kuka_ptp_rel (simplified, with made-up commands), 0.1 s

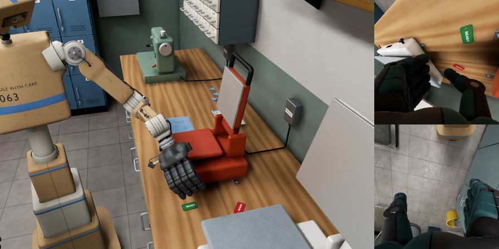R joints 55 16 60 18 -114 -81, 663 -241 214, 0 0 -100, 0 100 0, 156, tips 0 -96 181, 43 93 184, 14 93 184, -14 93 184, -43 93 184. L joints 18 39 91 20 -70 -24, 650 509 166, 62 25 -74, -72 57 -41, 36, tips 0 33 180, 43 -29 183, 14 -29 183, -14 -29 183, -43 -29 183. Torso joints 690. Camera 1400 131 1002, -75 36 -55, 44 90 -1

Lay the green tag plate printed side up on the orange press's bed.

L: PTP_REL {A1 1.78, A2 0.20, A3 -2.10, A4 1.68, A5 -3.14, A6 0.67}
L: GRIP(36.6)
